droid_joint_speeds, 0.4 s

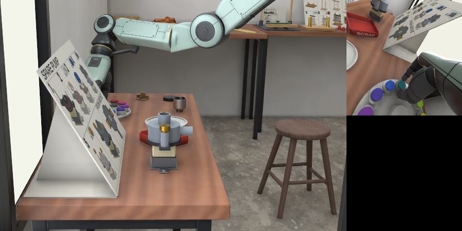R joints 17 42 51 37 -97 -94, 695 -65 36, 0 0 -100, 17 98 0, 15, tips 19 32 149, 20 78 150, 9 54 76, -13 52 67. Torso joints 647. Base. Camera 331 1424 466, 9 -96 -28, -100 -10 2

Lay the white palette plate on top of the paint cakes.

[0.05, -0.35, 0.78, 0.04, -0.22, 0.42, 0.73, 0.000, -0.020, 0.000, -0.002, 0.022, 0.000, -0.002, -0.002, 0.024, 0.000, -0.008, 0.024, 0.000, 0.000, 0.000, 0.000]
